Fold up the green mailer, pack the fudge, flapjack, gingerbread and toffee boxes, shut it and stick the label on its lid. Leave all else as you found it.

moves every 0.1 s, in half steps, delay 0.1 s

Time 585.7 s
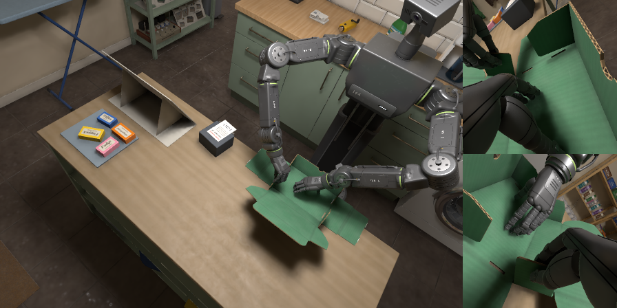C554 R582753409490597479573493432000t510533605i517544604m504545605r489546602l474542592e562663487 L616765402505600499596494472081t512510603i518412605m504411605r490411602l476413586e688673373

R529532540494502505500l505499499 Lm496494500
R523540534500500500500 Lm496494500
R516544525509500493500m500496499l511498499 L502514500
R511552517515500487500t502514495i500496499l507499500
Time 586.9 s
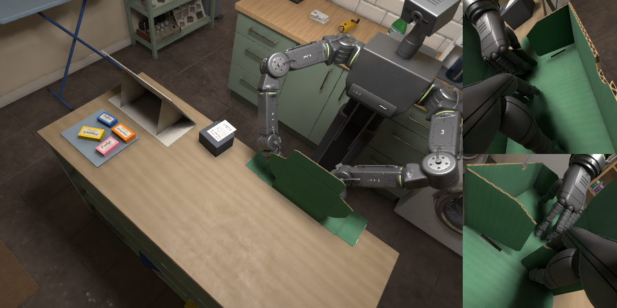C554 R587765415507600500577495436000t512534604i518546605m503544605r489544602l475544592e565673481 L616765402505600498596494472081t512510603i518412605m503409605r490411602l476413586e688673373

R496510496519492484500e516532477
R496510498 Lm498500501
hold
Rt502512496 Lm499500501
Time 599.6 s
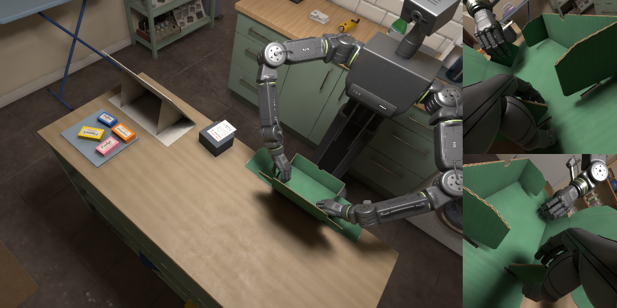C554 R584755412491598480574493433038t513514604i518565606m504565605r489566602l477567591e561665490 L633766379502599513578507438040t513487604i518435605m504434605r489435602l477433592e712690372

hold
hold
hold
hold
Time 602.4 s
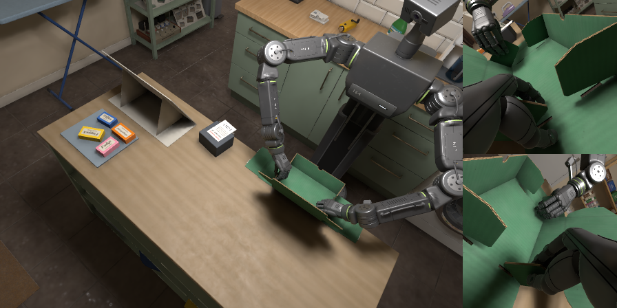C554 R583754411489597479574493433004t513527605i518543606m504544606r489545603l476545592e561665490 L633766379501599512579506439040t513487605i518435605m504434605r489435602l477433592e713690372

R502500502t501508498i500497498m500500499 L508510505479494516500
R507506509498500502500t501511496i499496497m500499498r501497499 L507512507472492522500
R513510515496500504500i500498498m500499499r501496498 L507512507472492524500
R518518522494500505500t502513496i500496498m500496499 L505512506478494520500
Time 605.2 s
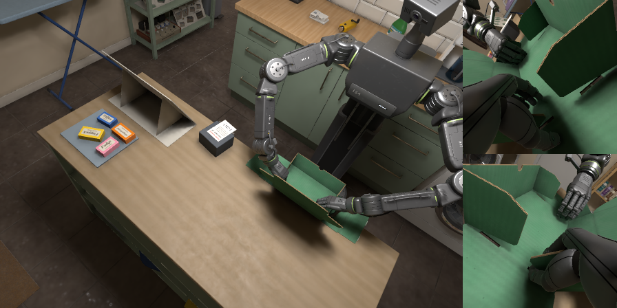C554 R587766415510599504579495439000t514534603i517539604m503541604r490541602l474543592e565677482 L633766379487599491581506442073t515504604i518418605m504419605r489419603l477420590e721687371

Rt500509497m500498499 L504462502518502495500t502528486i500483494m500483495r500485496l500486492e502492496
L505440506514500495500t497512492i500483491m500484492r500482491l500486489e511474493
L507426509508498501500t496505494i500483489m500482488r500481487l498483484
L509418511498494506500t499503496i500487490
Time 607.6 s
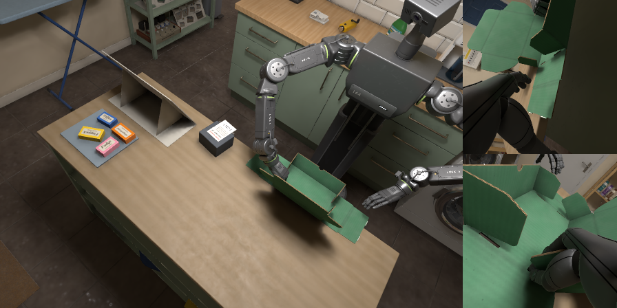C554 R587766415510599505579495439000t513534603i517541605m503540604r490541602l477542592e565677482 L690764385482591463594526520081t513531589i518390590m503389591r489389588l474395571e770676390

L541612535508484529500e461580489
L524616522500494520500
L517612513499498514500
L509582509
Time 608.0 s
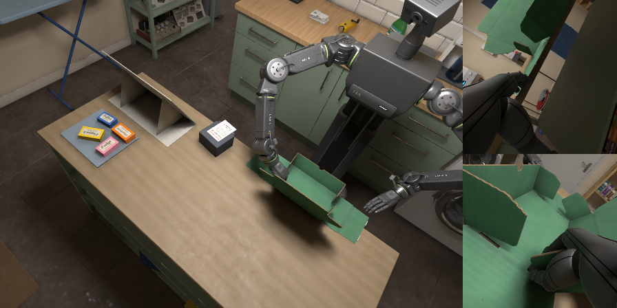C554 R587766415510599505579495439000t513534603i517541605m503540604r490541602l477542592e565677482 L695782389472589464588539528081t513531589i518390590m503389591r489389588l474395571e763690389

L505546506500500504500
hold
hold
hold
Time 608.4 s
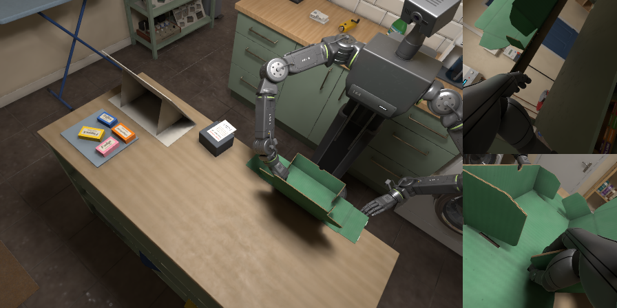C554 R587766415510599505579495439000t513534603i517541605m503540604r490541602l477542592e565677482 L696788390470589464587541528081t513531589i518390590m503389591r489389588l474395571e761695389

hold
hold
hold
L498498500
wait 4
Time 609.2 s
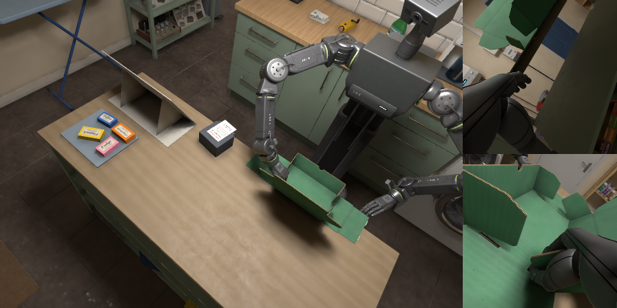C554 R587766415510599505579495439000t513534603i517541605m503540604r490541602l477542592e565677482 L695788390470589464587540528081t513531589i518390590m503389591r489389588l474395571e761694389

Rt501502500i500501500m500506502r499506502l498504501 L500500502
Rt498477504i502525503m499531504r498533503l493527501
Rt500446494i502550496m498557495r496560493l495554487
Rt500439487i500563484m498566486r499558487l499554480
Rt500442478i499544484m501546482r502540483
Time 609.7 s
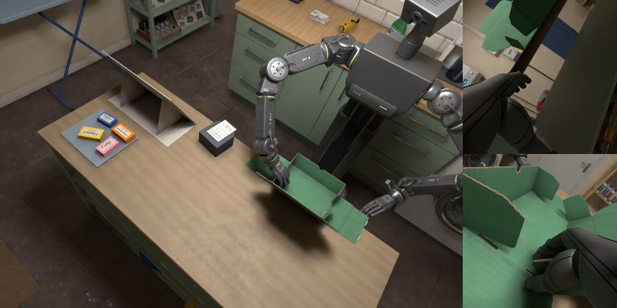C554 R587766415510599505579495439081t512495604i519586604m501591602r486593599l470589585e565677481 L696788390470588464587541528081t513531589i518390590m503389591r489389588l474395571e761695389

Rm502520488r503517489l503515486
Ri499508494r502507495l502506493
Rt500495495
Rt501495495
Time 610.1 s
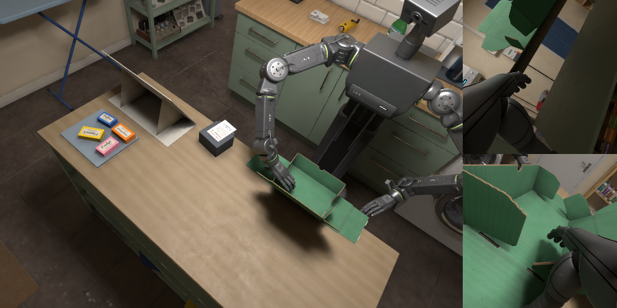C554 R587766415510599504579495439081t513469588i518609591m503611591r489610588l474604571e565677482 L695788390470589464587540528081t513531589i518390590m503389591r489389588l474395571e761695389

R502506504i500501499l500501498
R502508506498502500500t501496496
R503510506496502504500t500496496
R503512506494502503500
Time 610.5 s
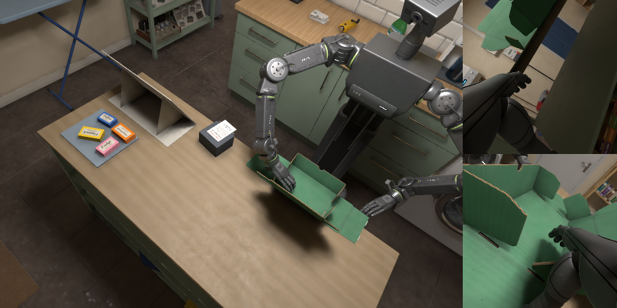C554 R587766415509600503579495439081t514468588i517610590m503611591r489610588l474604572e565677482 L695788390470589464587540528081t513531589i518390590m503389591r489389588l474395571e761695389

R505512506494502505500
R505514506494502505500t500496497
R505514508494502505500
R505514508496502504500t499496497
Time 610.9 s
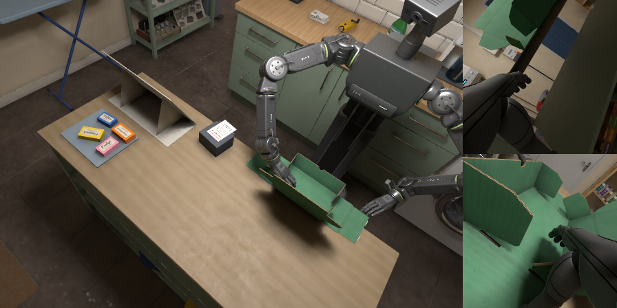C554 R588767415505600499579495439081t514468589i517610590m503611591r489610588l474604572e564676484 L695788390470589464587540528081t513531589i518390590m503389591r489389588l474395571e761695389

R505514508496502504500t498496496
R505514506
R505516506498500502500t499497496
R505516506500500502500
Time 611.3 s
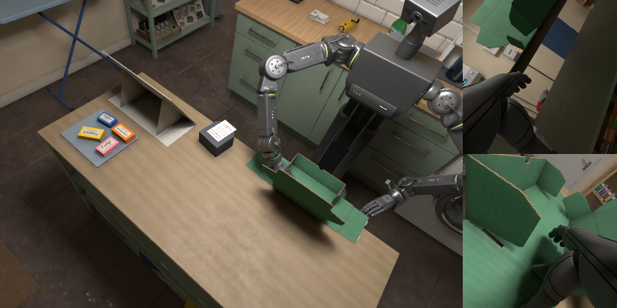C554 R588768415502600496578496438081t513468589i517610590m503611591r489610588l474604572e564676484 L695788390470589464587541528081t513531589i518390590m503389591r489389588l474395571e761695389

R503516508t499497496
R503518508
R503518506502500498500
R503518506t500497497
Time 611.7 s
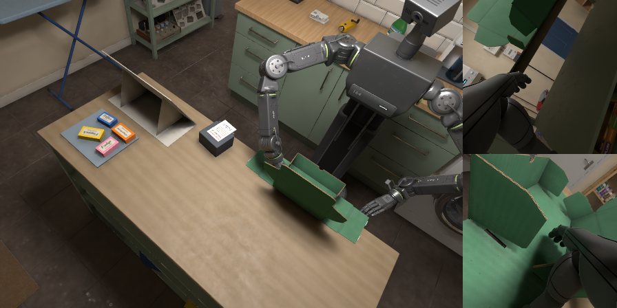C554 R589769416500600495579497438081t513469588i517610590m503611591r489610588l474604571e564676484 L696788390470588464587541528081t513531589i518390590m503389591r489389588l474395571e761695389

R502518506
Rt501497497
hold
Rt501497498
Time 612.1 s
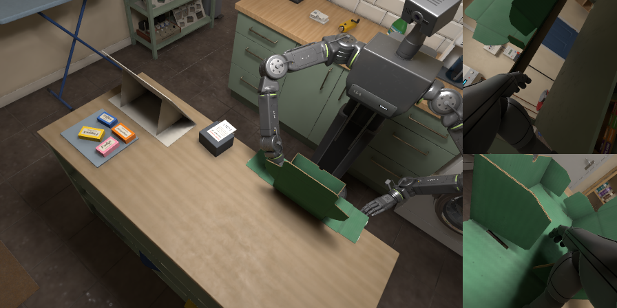C554 R590769416499600494579497438081t513469588i517610590m503611591r489610588l474604571e564676484 L696788390470588464587541528081t513531589i518390590m503389591r489389588l474395571e761695389

hold
hold
Rt499497498
hold
L496500500
Rt498497498
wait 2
R500516506t499497498
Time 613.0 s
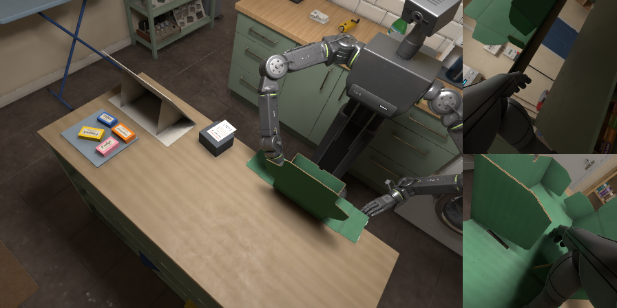C554 R590769416499600494579497438081t512468589i517610590m503611591r489610588l474605571e564676484 L695788390470588464587541528081t513531589i518390590m503389591r489389588l474395571e761695389

R499518508506502497500t501497497
R501518510t500498497
R501518510t499498497
R503520510t500498497
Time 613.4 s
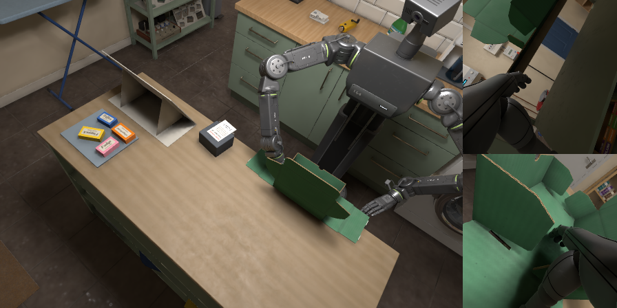C554 R590770417498600495578499438081t513468589i517610590m503611591r489610588l474605571e564675484 L695788390470588464587541528081t513531589i518390590m503389591r489389588l474395571e761695389

R503520510t498498498
Rt498498498
Rt500498497
Rt502498497
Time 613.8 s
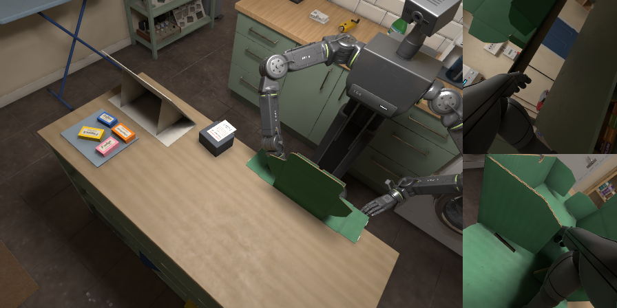C554 R591770418498600495579499438081t511469589i517610590m503611590r489610588l474605571e564675484 L695788390470588464587541528081t513531589i518390590m503389591r489389588l474395571e761695389

Rt500498498
hold
hold
Rt500501501m500499501r500495504l501497503 L481498484
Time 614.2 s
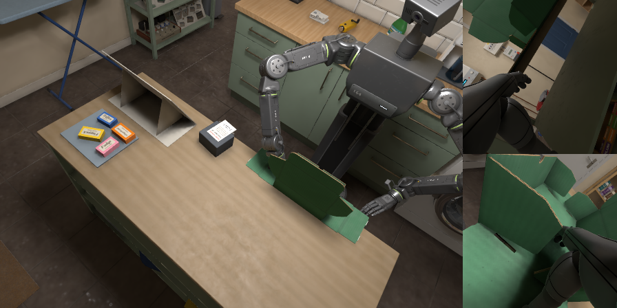C554 R591770418498600495578499438081t512469588i517610590m503611590r489610588l474605571e564675484 L695788390470588464587541528081t513531589i518390590m503389591r489389588l474395571e761695389

Rt501504503i500498501m500498501l502496504 L464500471
Rt501507506i500496503m500497502 L451500458
Rt500508506i500496503 L447500456
Rr500499501 L449494456
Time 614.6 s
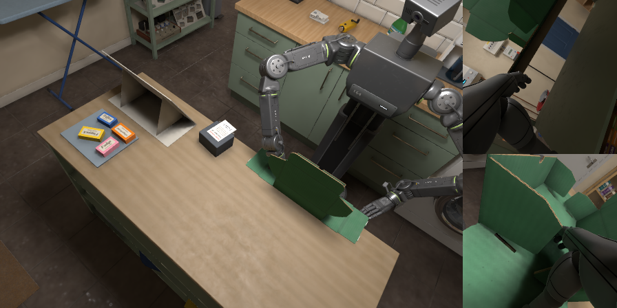C554 R591770418498600495579499438081t513470590i517608591m503610591r489606592l476599577e564675484 L690788384470588464587541528081t513531589i518390590m503389591r489389588l474395571e758695388

Ri500497502m500497501r500499501 L455488462
Rt500508505i500497502m500497502r500498501l500502498 L466476473
Rt500508505i500496502r500498501l500501499 L477468484498502500500
Rm500497502 L487474493
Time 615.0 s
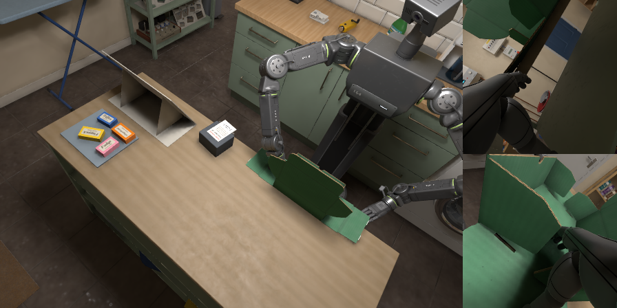C554 R591770418498600495579499438081t513471591i517607592m503609591r489605593l476599577e564675484 L684785379470588464587540527081t513531589i518390590m503390591r489389588l474395571e757694386

Rt500507505i500497502
L496492500500500500500
L496496500e497496494
Rt500507505r500499501
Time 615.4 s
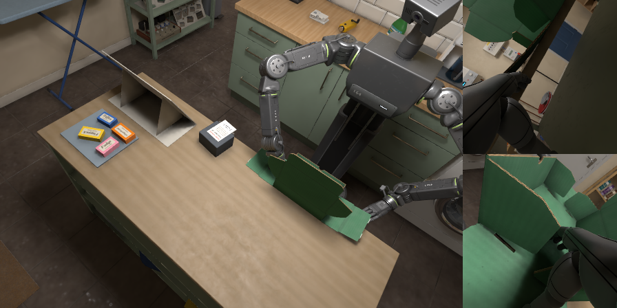C554 R591770418498600496578499438081t513472592i517606592m503609592r489604593l476599577e564675484 L683783379470588464587541527081t513531589i518390590m504390591r489389588l474395571e758693386

hold
L498500500
hold
Rm500497502
Rt500505503 L498490500t500495505i500507505m500505504r500506505l502505506
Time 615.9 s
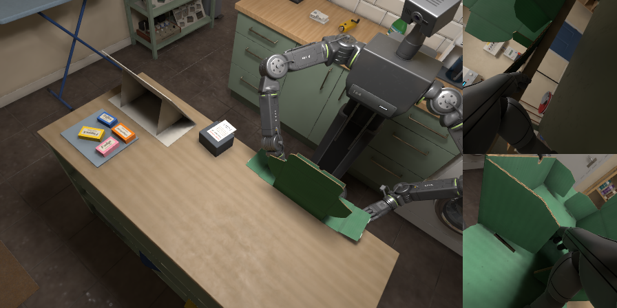C554 R591770418498600496578499438081t513472592i518606592m503609592r489604593l476599577e564675484 L683783379470588464587541527081t513531589i518390590m504390591r489389588l474395571e757693385

Ri500499501r500498501 L496472500t500490509i500512509m500511509r500511509l502510510
Rt500504503 L496456498t500489509i500513509m500512509r500512509l502511510
L494446498t500492506i500512508m500512508r500512508l501511509
L496438498t500495503i500512507m500513506r500512507l500510507
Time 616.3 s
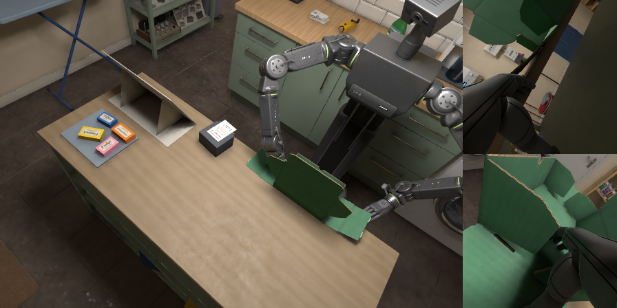C554 R591770418498600496578499438081t513472592i518606593m503609592r489604594l476599577e564675484 L683778379470588464587540527081t513521598i518403600m504403601r489402597l477407582e760689386

L494430502502502504500t500496502i500511506m500512505r500512505l500510506
Rt500503502m500498502 L494424503501502508500t500495502i500513503m500511502r500512503l500509505
Rt500502501 L492420505503502510500t500493504i500512502m500510501r500511501l500505503
Ri500500501 L487420511503502510500t500492504i500511500m500511500r500512500
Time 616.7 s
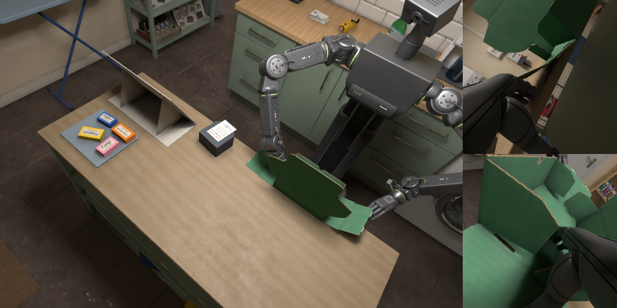C554 R591770418498600496578499438081t513471592i518606593m503609592r489603594l476599577e564675484 L682766379467588465586543527081t513515601i518419606m504418605r489417602l476418589e765682387

R498518504t500501501m500498501 L475422516503504510500t500490504i500510500m500511500r500511500l500502501
Rt500502502 L462426525505504512500t500488502i500504500m500505500r500504500l500506502
L451430532507504515500t500490501i500504500m500504500r500505500l500509503
Rt500501501i500500499 L445436538507504515500t500489500
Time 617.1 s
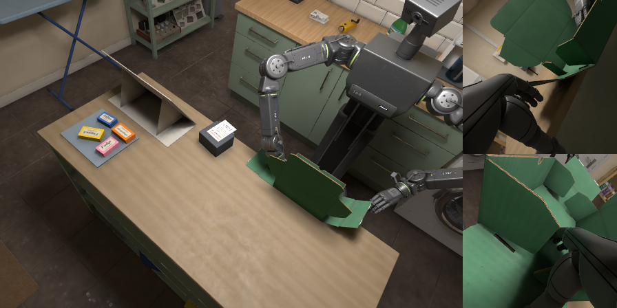C554 R591770418498600496578499438081t513472592i518607593m503609592r489603594l476599577e564675484 L678754383461586468584548526062t513502605i517427606m504428606r489426602l476424591e768678389

L438444541507504515500t500490500
L430452544507504515500t500497501i500502500m500502500
L426464548505502516500t500494500i500504499m500503499e458534474
Rt499502501i500499501 L422472552505502516500t500491499i500506499m500504499
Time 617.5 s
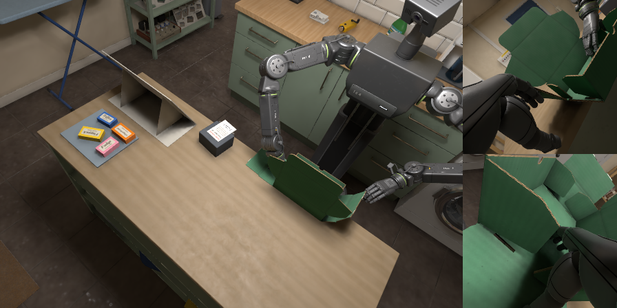C554 R591770418498600496578499438081t513471592i518607592m503609592r489603594l476599577e564675484 L668746390454584472580553527051t513494605i517432605m504430605r489429602l476427592e765680387

L421480554505500516500t500491499
Rt500503502 L424488552503500514500t500501499i500494500m500498500
Rt500504503i500498501m500498502 L430500546501496512500i501491501
L437508539499498512500i501491501
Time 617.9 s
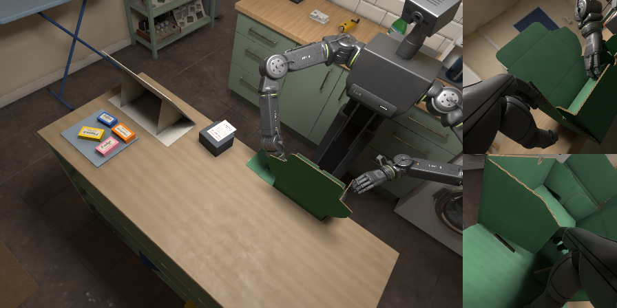C554 R591770418498600496578499438081t513471591i518606593m503609592r489603594l476599577e564675484 L656743398447580473575559528046t513490604i517432605m504431605r489429602l476428592e755689383

L443516531499504510500i501494500
L452516522497514510500i501495500
Rt500503502i500500501m500498501 L459518513495524508500
Rt500502501 L469520506496528500500e483494489
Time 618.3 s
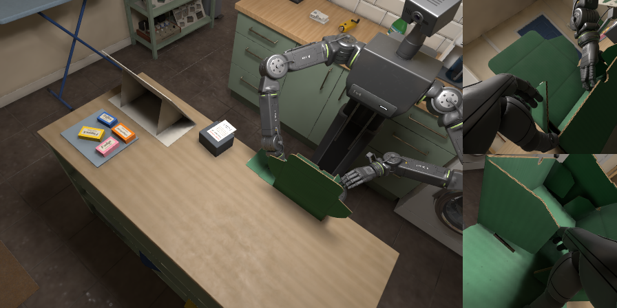C554 R591770418498600496578499438081t513471592i518606593m503609593r489603594l476599577e564675484 L648745402441577475573564524050t508490603i517426605m504430605r489429602l476428592e749695382

Ri500501500 L474526502497528490500t506502501
Rt500501501 L476526500498524480500t506504501i501501500
L482522501496520472500t503502501
Rm500499501 L486520501497518468500i501502501
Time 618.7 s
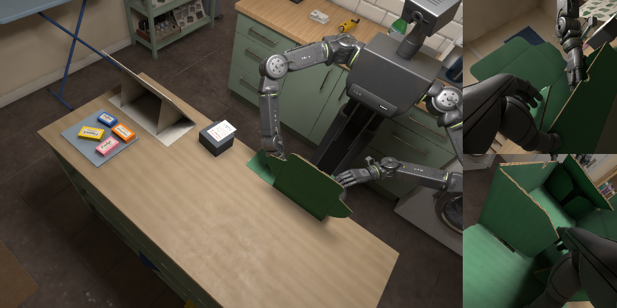C554 R591770418498600496578499438081t513471591i517607593m503609592r489603594l476599577e564675484 L645749403444581481580558512053t514493604i518426605m504430605r489429602l476428592e746693379

L488520501495518463500t500499501i501503501
L488520503495518459500t498496500i500502500m500501500r500505500l500504500
L488520503496520455500t498491499i500505499m500502500
L488520505496520454500t498491499
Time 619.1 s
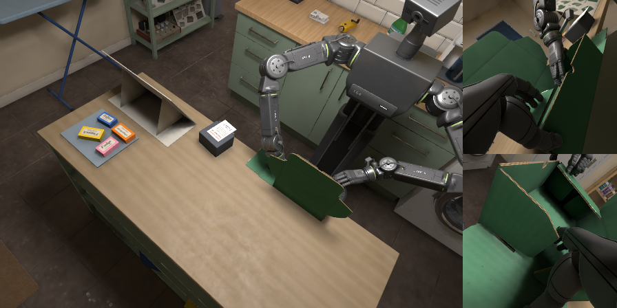C554 R591770418498600496578499438081t513471592i517607593m503609592r489603594l476599577e564675484 L644752403460590484591541502050t514492605i518429605m503430605r489432602l477431592e740689375

L488520505496518454500t499492499i500503500m500502500r500502500l500502499e419448461
L490520501498514456500t499492499i500504500m500504500r500503500l500503499
L494520498497506462500t499495499r500504500l500504500
L500520494499500466500t499497500i500502500m500504500
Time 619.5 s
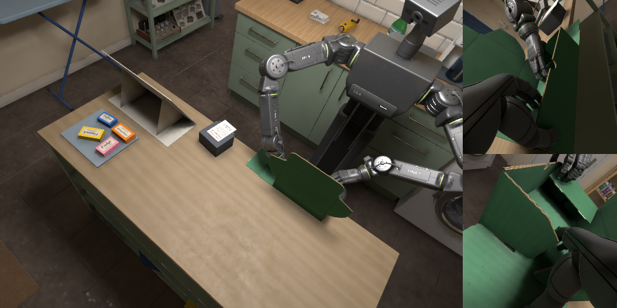C554 R591770418498600496578499438081t513471592i517607593m503609592r489603594l476599577e564675484 L643755404481597484598518493039t514484604i518434605m503433605r489435602l476434591e728682370

L505518492498500470500r500501500l500503500
L511516491498504470500t499501500i500499500
L515514489498512470500t499502500e471468492
L517510487498522476500r500501500e490474495
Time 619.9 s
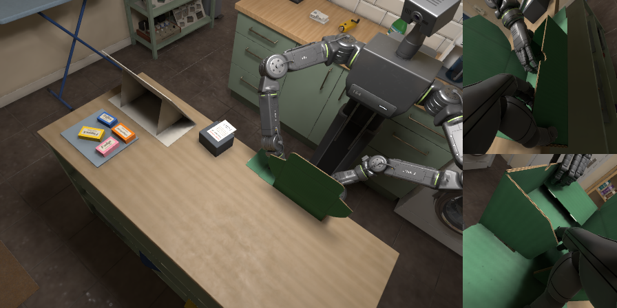C554 R591770418498600496578499438081t513471592i517607593m503609592r489603594l476599577e564675484 L645758402496598483600502491038t514484604i518433605m503435605r489434602l476437592e721677368

L515508487499532486500t499506500i500497500m500495500r500495500l500491500e508478497
L509506487500540496500l500490500e516484499
L503506486502546502500t499503500i500499500m500498500r500499500l501494500e512482499
L497506486502548504500t500504501i500498501m500498501r500498500l501497500e500472496
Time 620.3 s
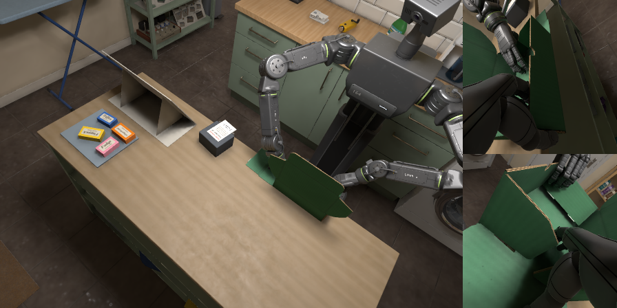C554 R591770418498600496578499438081t513471592i517607593m503609592r489603594l476599577e564675484 L647759400498598483596497471046t513489604i518431605m503430605r489430602l477429592e723674368

L493504487502548506500i500498500
L493504489502540504500t500502500m500499501
L493502491502526502500
hold
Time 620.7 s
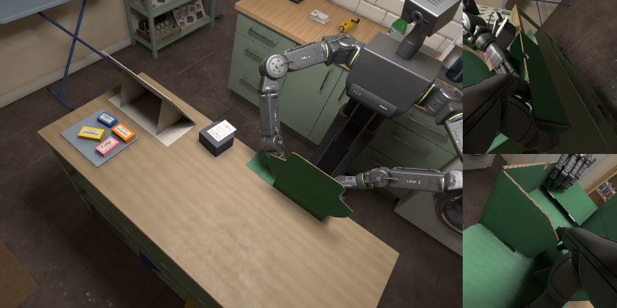C554 R591770418498600496578499438081t513471592i517607593m503609592r489603594l476599577e564675484 L646759399492598485587500450051t513492604i518429605m503428606r489428602l477427592e719668367

Lr500501500
hold
L500502500500500500500i499501500
Lm500501500
hold
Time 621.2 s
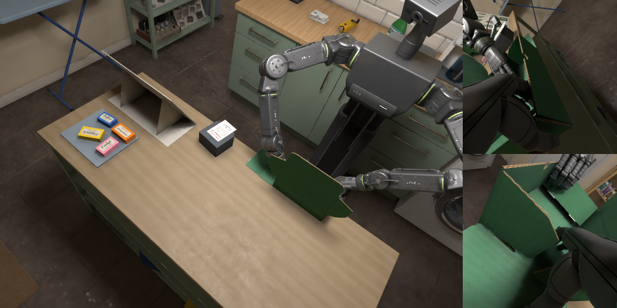C554 R591770418498600496578499438081t513471592i517607593m503609592r489603594l476599577e564675484 L646759399491599486586500448051t513492604i518428605m503428606r489429602l477427592e718667367

Lt500496500r500503500l500503500
L496504496502494500500t500494500i500501500r500505500l500505500
L497508490502490502500r500505500
L495510486504486502500t500495500r500501500l500504500
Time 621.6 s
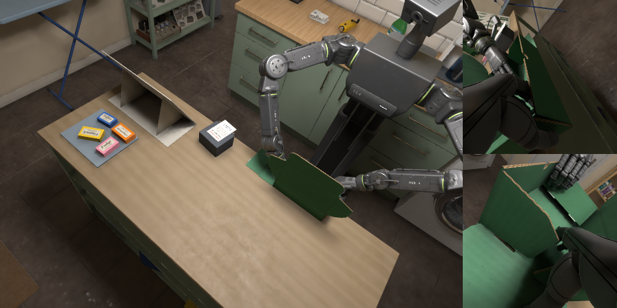C554 R591770418498600496578499438081t513471592i517607593m503609592r489603594l476599577e564675484 L646760398491599486587501450046t513487604i517429605m503428606r489432602l477432592e719668367

L495512486504486502500t500496500r500499500l500504500
L497512488504488502500l500504500
L497512488t500497500l500504500
L499510490502498498500t500497500l500504500
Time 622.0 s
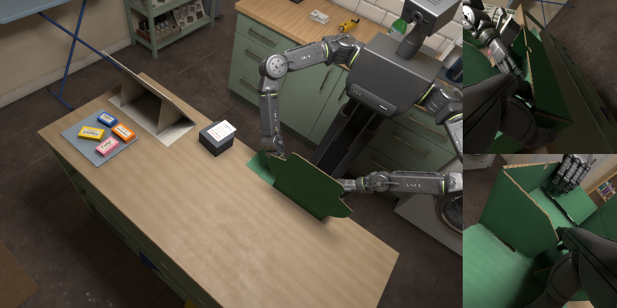C554 R591770418498600496578499438081t513471592i517607593m503609592r489603594l476599577e564675484 L645761396490599487590503456042t513483604i517429605m503429606r490430602l478436592e722671368

L501510492500502496500l499500500
L500510494500504496500t499497500l499499500
L502510494500506496500
L502510494500506496500t500497500
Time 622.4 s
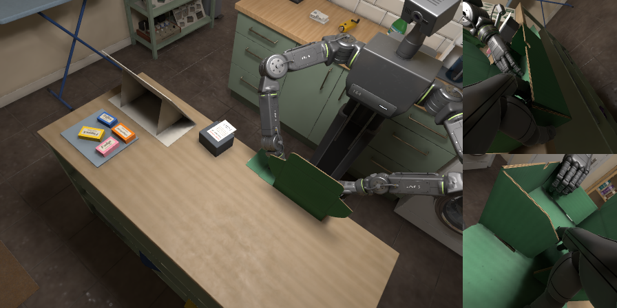C554 R591770418498600496578499438081t513471592i517607593m503609592r489603594l476599577e564675484 L645763395492599488589502454039t513480604i517429605m503429606r489430602l478434592e720670367

L502510496500506496500
L500508498500504496500t500498500
Lt500498500
Lt500498500
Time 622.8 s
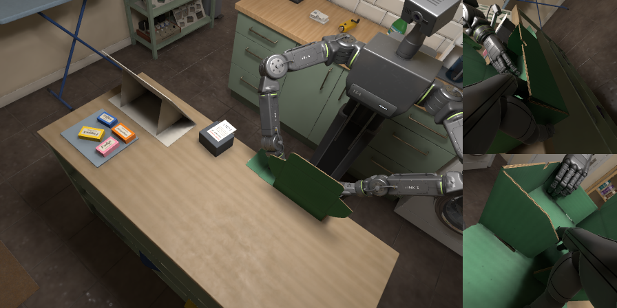C554 R591770418498600496578499438081t513471592i517607593m503609592r489603594l476599577e564675484 L646764395493599488588500452036t513478604i517429605m503429606r489430602l477434592e717668367

Lt500498500
L500498500t500498500
L500494500t500498500
L500492500t500498500
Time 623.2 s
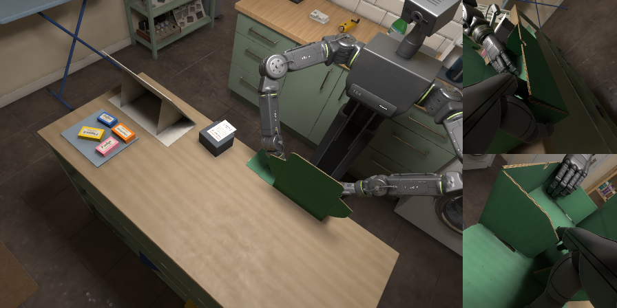C554 R591770418498600496578499438081t513471592i517607593m503609592r489603594l476599577e564675484 L646763395493599488587500452034t513475604i517429605m503429606r489430602l477434592e717668367

L498490500r500501500
L498490500r500501500
L498490500t500501500
Lt501489496i500508500m500505499r500502500l499500500
